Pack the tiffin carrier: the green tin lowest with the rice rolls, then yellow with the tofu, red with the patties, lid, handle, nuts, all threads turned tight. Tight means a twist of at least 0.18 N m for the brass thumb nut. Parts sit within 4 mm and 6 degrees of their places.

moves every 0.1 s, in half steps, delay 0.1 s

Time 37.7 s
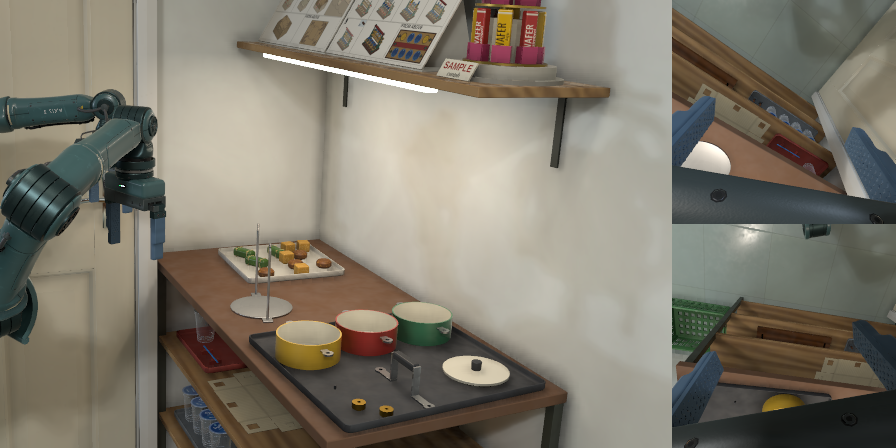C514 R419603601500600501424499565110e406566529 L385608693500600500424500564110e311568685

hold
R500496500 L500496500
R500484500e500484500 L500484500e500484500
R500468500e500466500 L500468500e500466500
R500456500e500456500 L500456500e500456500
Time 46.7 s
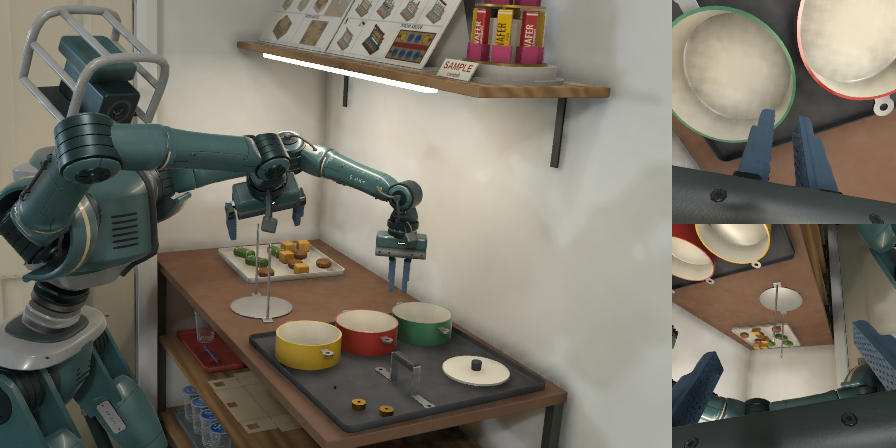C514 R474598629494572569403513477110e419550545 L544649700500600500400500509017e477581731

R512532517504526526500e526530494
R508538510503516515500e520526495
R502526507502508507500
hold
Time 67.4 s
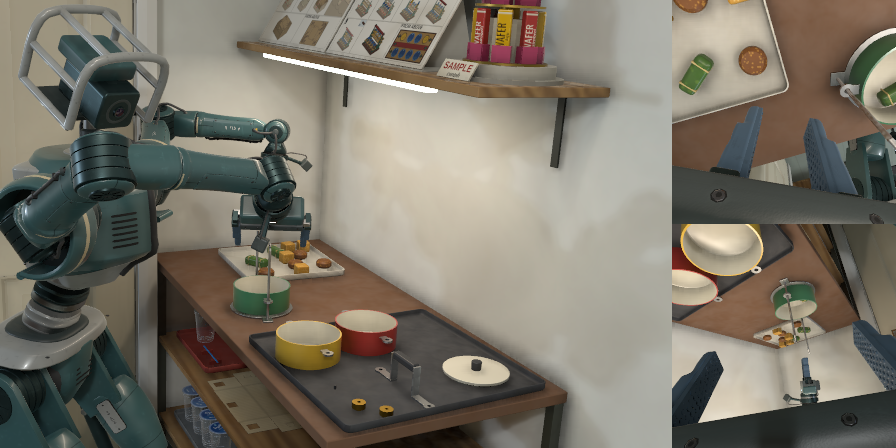C514 R476604632494569572400500491110e423556543 L463632783494600493485492401036e392577780

L508532603504548493500
L506530602504548493500
L505530604503548495500
L507532605503548495500
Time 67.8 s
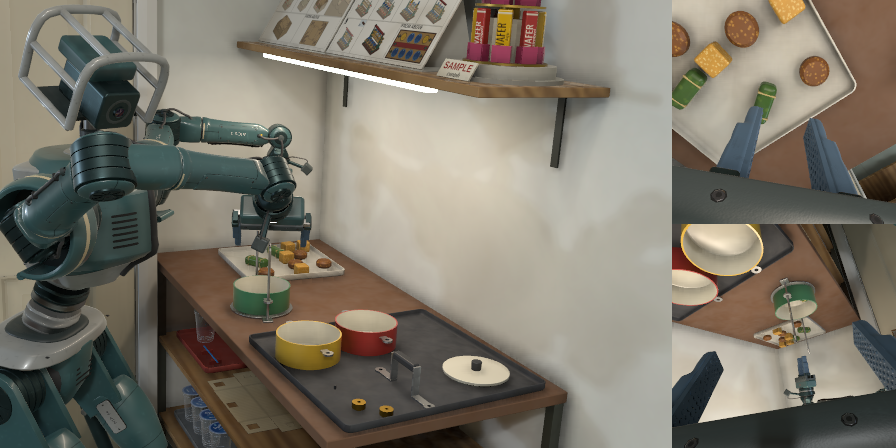C514 R476604632494569572400500491110e423556544 L464639805496600496452495412036e397580782

L508534603503546495500
L507542590503542495500
L507552574505536495500
L506558553505524497500
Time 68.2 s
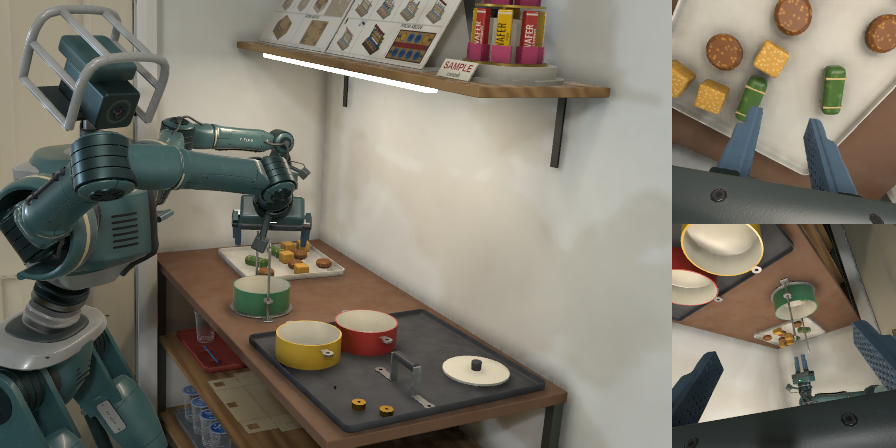C514 R476604632494569572400500491110e423555543 L465647826499600498427498432036e406585783

L505558532502514499500
L504556515500508498500
L503550505
L500530502
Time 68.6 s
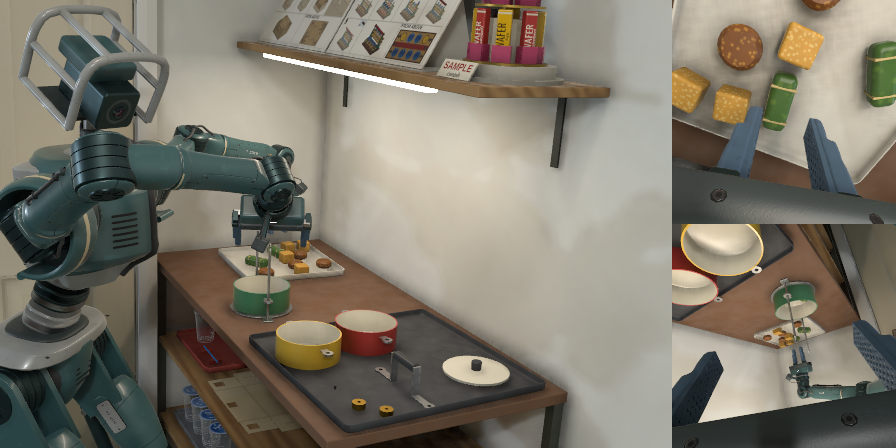C514 R476604632494569572400500491110e423555544 L466659832500600499420500440036e412589783

L500510500502500500500
hold
hold
L499524506500504500500
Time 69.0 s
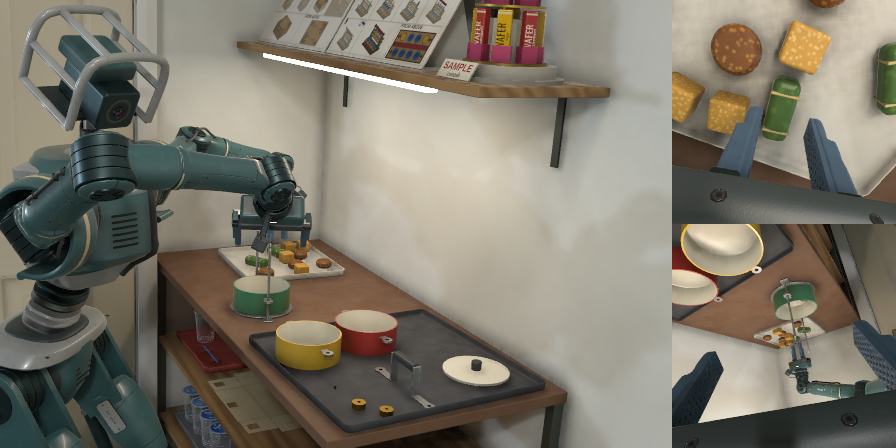C514 R476604632494569572400500491110e423555544 L466661832500600500420500440036e412589783

L495550511500506500500
L498558510
L499550504
L500530500
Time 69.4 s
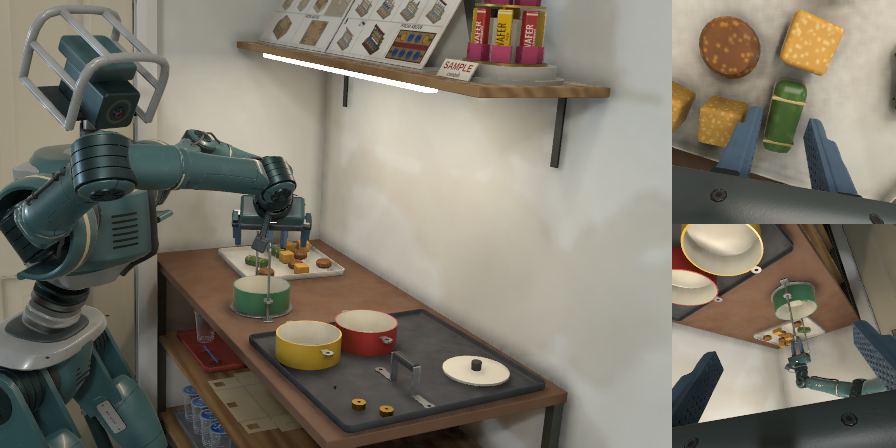C514 R476604632494569572400500491110e423555544 L465671834500600500419500442036e416592783

hold
hold
L500498500500500500497
hold
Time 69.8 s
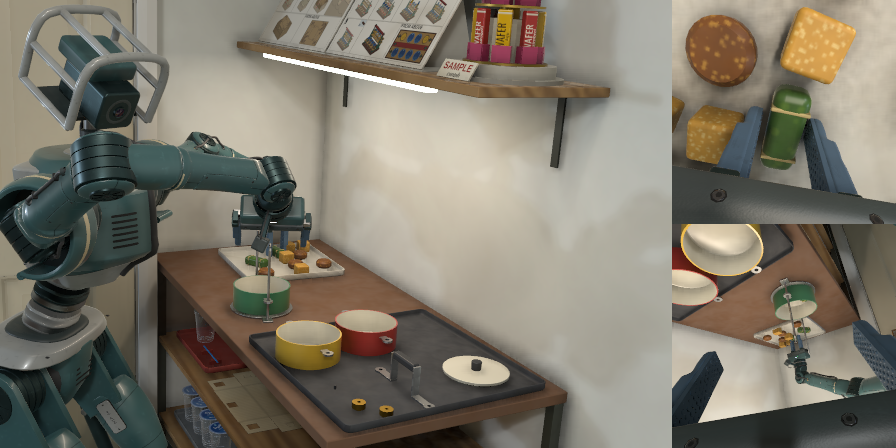C514 R476604632494569572400500491110e423555544 L465674834500600500419500442036e417593783

L500500500500500500497
hold
L500500500500500500497
hold
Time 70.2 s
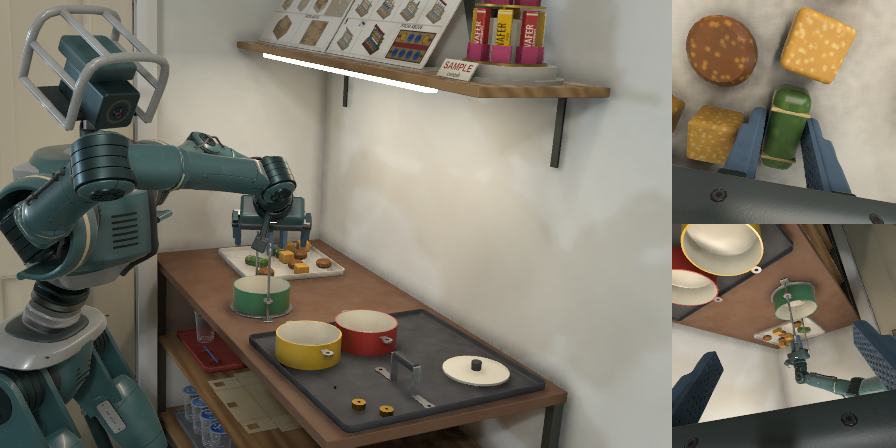C514 R476604632494569572400500491110e423556544 L465673834500600500419500442028e417593783

L500500500500500500497
hold
hold
hold
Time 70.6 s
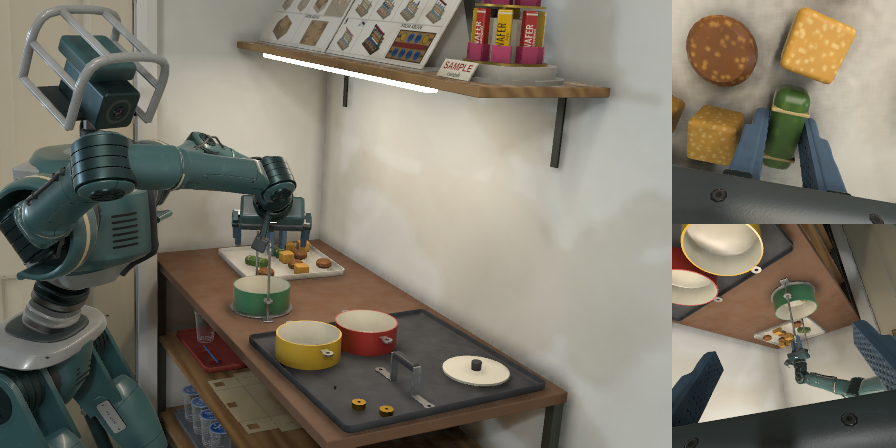C514 R476604632494569572400500491110e423555544 L465673834500600500419500442025e417593783

L500470500
L501440496e470488503
L501418478
L503418453500498500500
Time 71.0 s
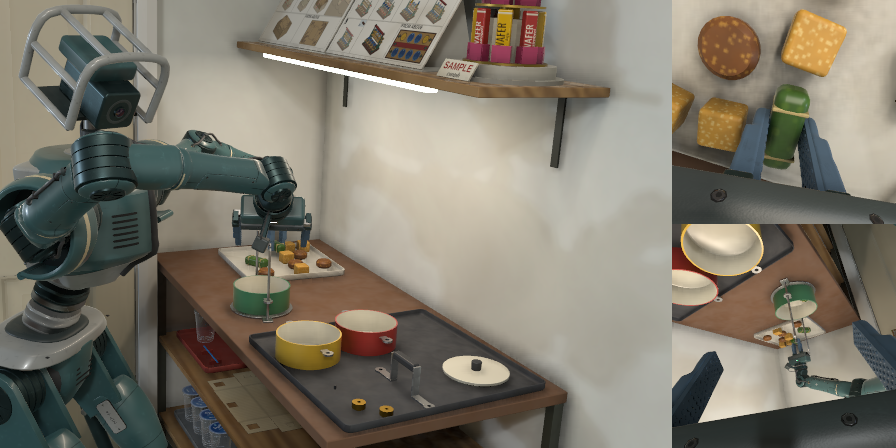C514 R476604632494569572400500491110e423556544 L465665833500600500419500442025e411590783

L503430429500496500500
L505446411498496500500
L505454402498496500500
L506458401498496500500
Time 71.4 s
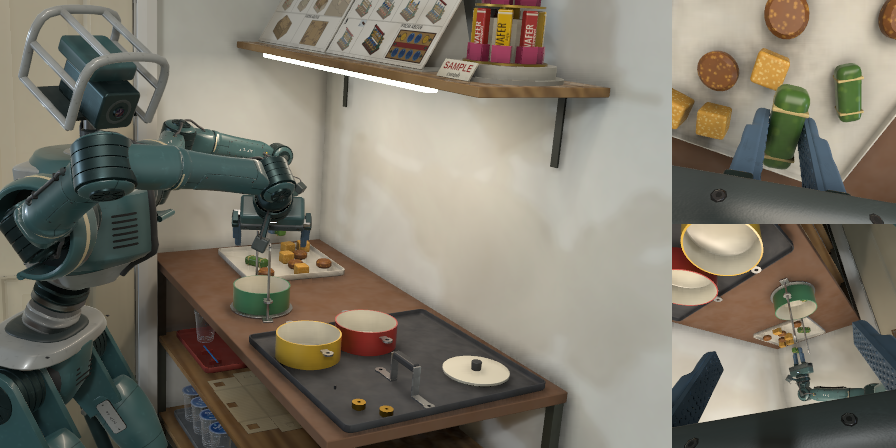C514 R476604632494569572400500491110e423556544 L466651817500600500420501440025e399582782

L506458399498496501500e468486494
L508456399498494501500e479490495
L508456401e484492496
L506458401498496501500e488494497
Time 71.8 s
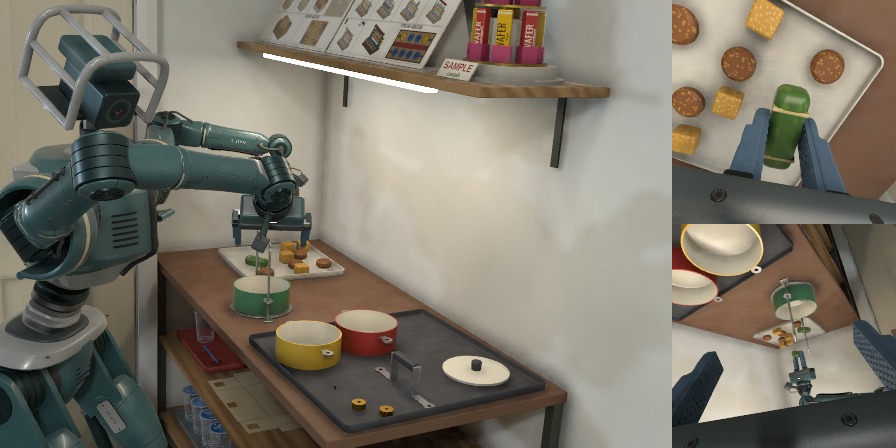C514 R476604632494569572400500491110e423556544 L467641796500600500422500437025e393579781

L508458401498496500500
L506458401500494500500
L506456401
L507456403498496501500
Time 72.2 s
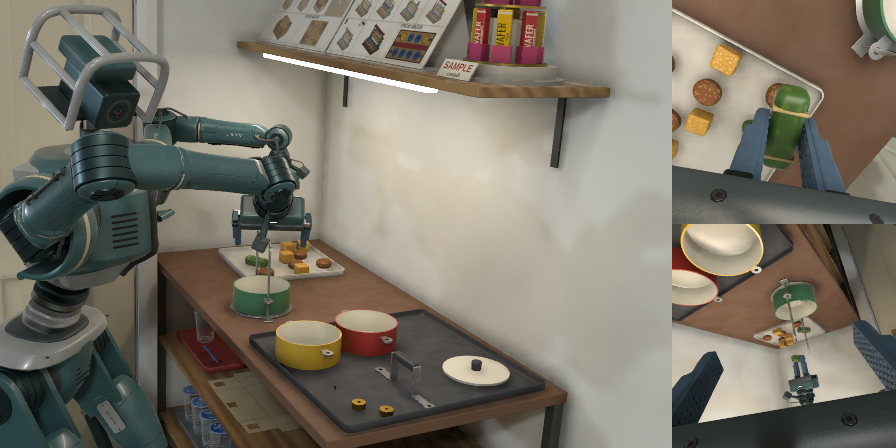C514 R476604632494569572400500491110e423555544 L468632775501600501425501434025e394578781

L507458403498496501500
L508460401498496501500e545520509
L506466399498496500500e562528507
L508478401498494500500
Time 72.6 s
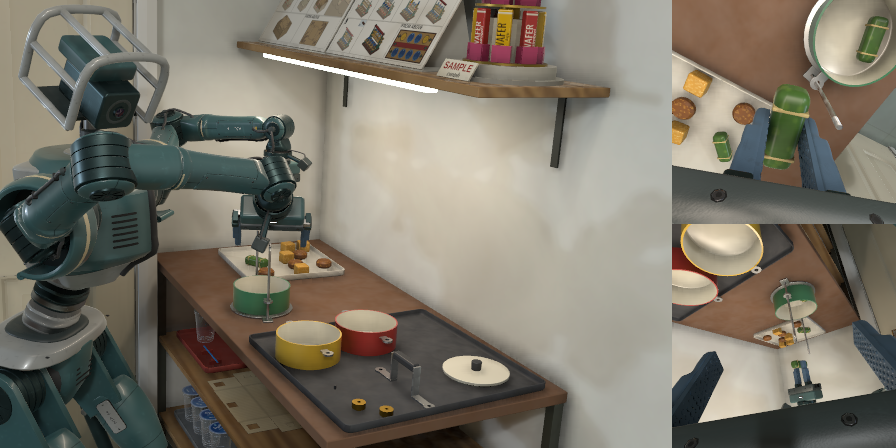C514 R476604632494569572400500491110e423555544 L470623754500600500427500432025e403582782

L505514411
L505554427500496502500
L503584453
L501600478
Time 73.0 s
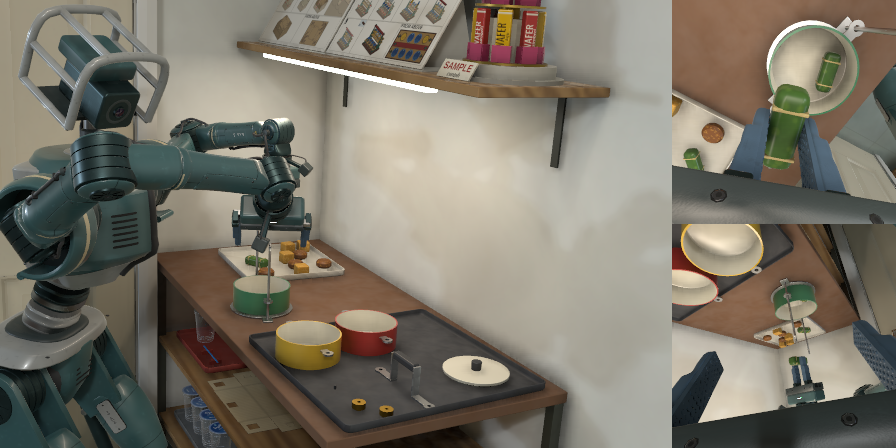C514 R476604632494569572400500491110e423555544 L471629736500600500429500430025e414586782

L499606494
L499604498
L500598500
L500590500
